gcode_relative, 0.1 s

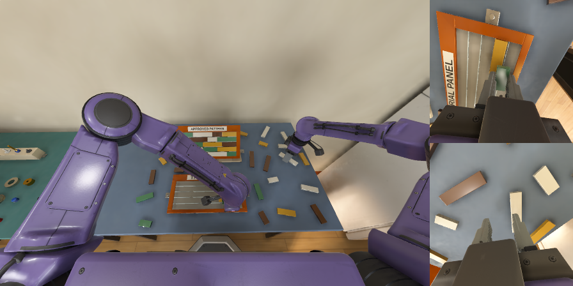R 520 -369 56, -2 0 -100, 76 -65 -2, 40. L 304 -55 55, 13 1 -99, -99 -5 -13, 22. Base. Head 0 52. Camera 126 -1 666, 62 0 -78, 0 -100 0

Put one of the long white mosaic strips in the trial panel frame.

T1 G91 G1 X2.1 Y-3.4 Z-0.9 A0.0 B0.2 C-0.6 S40.1
T2 G91 G1 X-1.2 Y-4.0 Z-1.0 A0.0 B0.0 C0.0 S13.7
